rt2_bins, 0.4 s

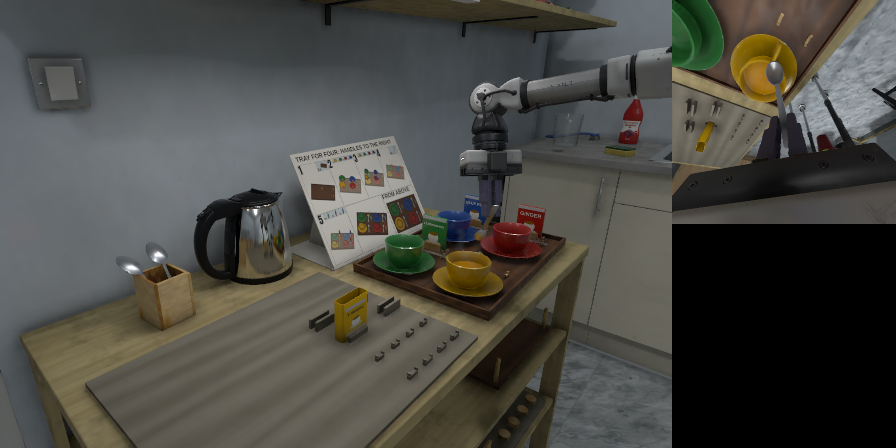R 699 -150 187, -30 16 -94, -45 -89 -1, 10. Base. Camera 114 521 461, 83 -45 -34, -48 -88 -1

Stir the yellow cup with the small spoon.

0 125 94 127 99 70 186 255 128 128 128
